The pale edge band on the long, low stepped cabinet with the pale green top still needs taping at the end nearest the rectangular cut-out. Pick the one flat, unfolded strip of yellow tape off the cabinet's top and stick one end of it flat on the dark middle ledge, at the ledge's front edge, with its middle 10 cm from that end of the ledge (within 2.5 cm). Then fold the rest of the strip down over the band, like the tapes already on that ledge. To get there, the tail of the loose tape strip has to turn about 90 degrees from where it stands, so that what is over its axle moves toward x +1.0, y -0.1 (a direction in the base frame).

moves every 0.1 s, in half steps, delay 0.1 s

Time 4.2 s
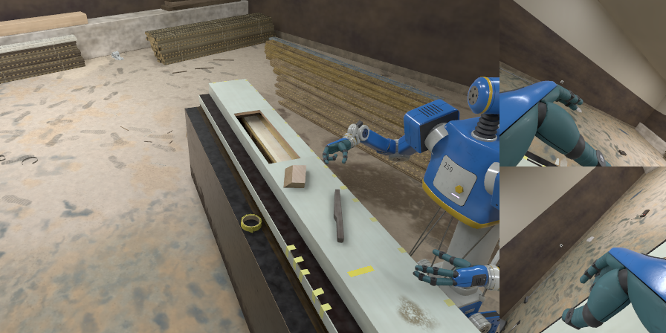C532 R592710587491520403402516513032t515514625i515577625m506544574e686741663 L625697441430518569572516568096t515512623i521394624m504394625e756716435

R532512406521470494500t500501500i500502500 L503486490467520499500e467514493
R532512406524470497500i500502500 L503484490467520499500e468504489
R530512405525470498500 L502484491467518499500
R529512407527472499500 L502482491466518500500
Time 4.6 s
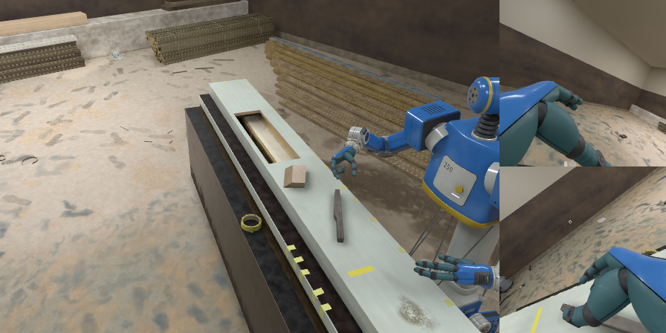C532 R599714567512535407402519494031t515515625i515578625m506544574e670737665 L626695439440535572580529552096t515512623i521394624m504394625e749719434

R529510409527474502500 L503482490466518500500
R532510409529476506500 L503482490467518499500
R532510409530478507500 L505484491467518499500
R532510409531480510500 L504484493467520499500
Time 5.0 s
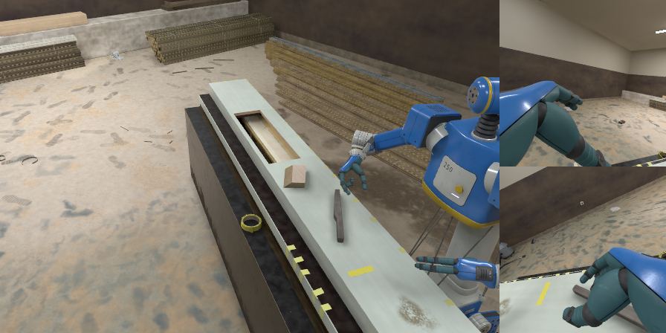C532 R605718549527553419404520481031t515515625i515579625m506544574e649732660 L627693436449552569586539534096t515512623i521394624m504394625e743716430

R532508409532482511500 L502484491467520499500
R532508412531482513500 L502484491467518499500
R532508412531484516500 L504484493467518499500
R534508413530488517500 L504484493467518499500
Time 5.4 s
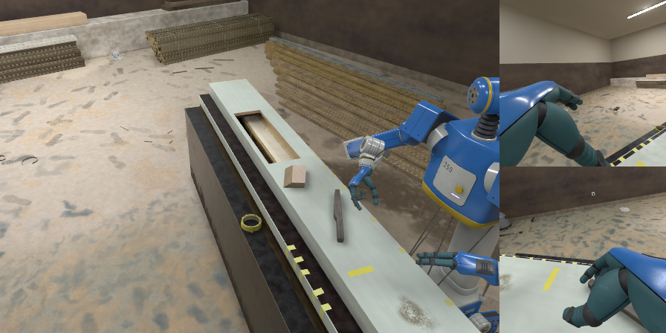C532 R613722529531574440405516472031t515515625i515579625m506544574e623725637 L627691434460570560590544509096t515512623i521394624m504394625e736710426

R534508416530490520500 L504484493467518499500
R533508418530490520500 L502484494467518499500
R530508426527492520500 L504484495467518499500
R526506438521494518500 L504484495467518499500
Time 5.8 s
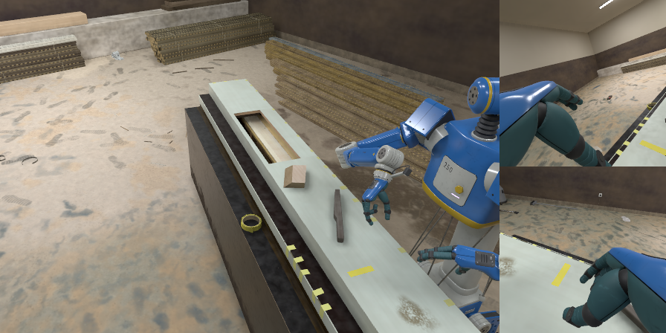C532 R618724514524587456406511469031t515515625i515579625m506544574e613720618 L628689432467581549590543490096t515512623i521394624m504394625e733705424

R519504456515496513500 L504484495466518497500e481460489
R512502473511498509500 L503484497466518497500e482460490
L503484497467518499500e484460491
L504484498469518500500e482466493
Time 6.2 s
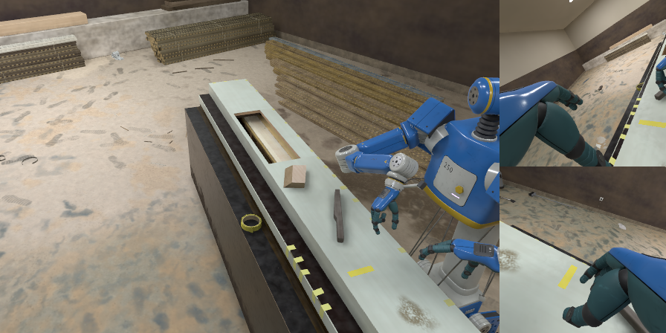C532 R621726506517593467406505467031t515515625i515579625m506544574e609715602 L629687429474591532588536469096t515512623i521394624m504394625e729697421

R502496504 L504486498470518498500
L504488498474514499500
L503490497482510500500
L503494500487506500500
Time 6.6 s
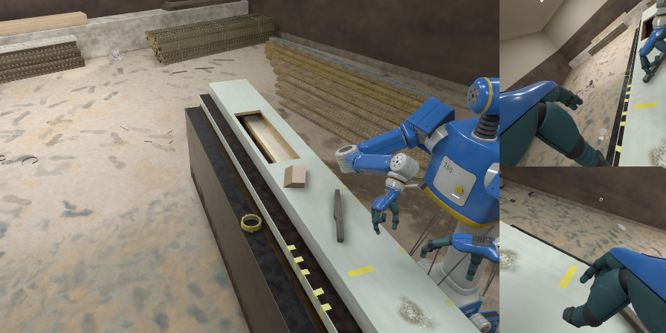C532 R621726506517593467406505467031t515515625i515579625m506544574e609715602 L629685428477596516584528453096t515512623i521394624m504394625e726691420

hold
hold
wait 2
L502494504
R502496504 L502492507
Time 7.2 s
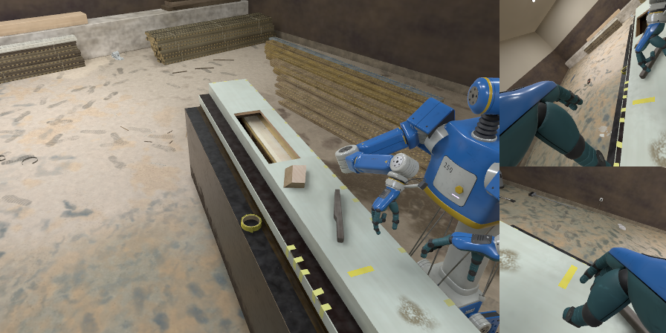C532 R621726506517593466406505467031t515515625i515579625m506544574e609715602 L629685427478597513583526450096t515512623i521394624m504394625e725690420

R502494504
hold
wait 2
R502500501 L502500501
R502512501e501516498 L502510501e497514500
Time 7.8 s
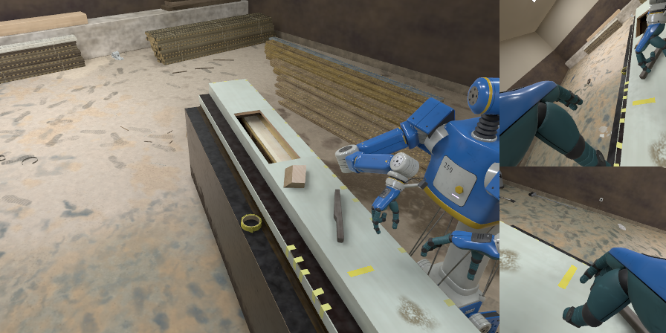C532 R621725506517593466406505467031t515515625i515579625m506544574e609715602 L629685428478597513583526451096t515512623i521394624m504394625e725689420

R500526503e501530498 L503524503e497528500
R500534503e501538498 L502534504e497538500
R500528503e498532499 L500530503e497532500
R502514501 L500514503
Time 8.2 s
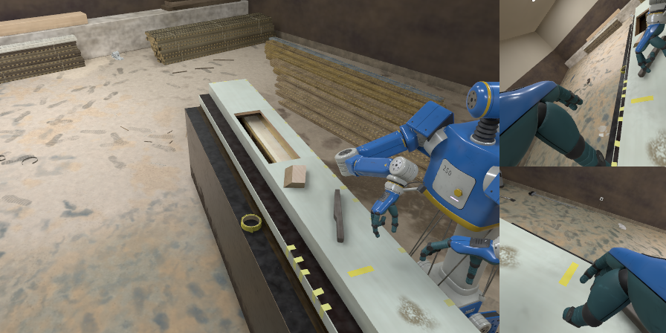C532 R621731506517593467406506467031t515515625i515579625m506544574e609721602 L630691428478597513583526451096t515512623i521394624m504394625e725696420

hold
hold
hold
hold
